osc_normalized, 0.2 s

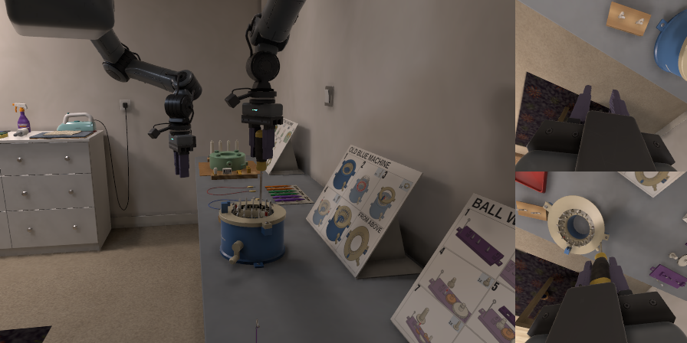R 412 -121 300, 0 0 -100, 33 -95 0, 30. L 311 214 191, 0 -1 -100, 0 -100 1, 36. Base. Camera -47 -936 473, 47 85 -23, 88 -48 1

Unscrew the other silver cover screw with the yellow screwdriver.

[0.024, -0.045, -0.039, 0.000, 0.001, -0.183, 1.00, 0.000, 0.000, 0.000, 0.000, 0.000, 0.000, 0.24, 0.000, 0.000, 0.000]
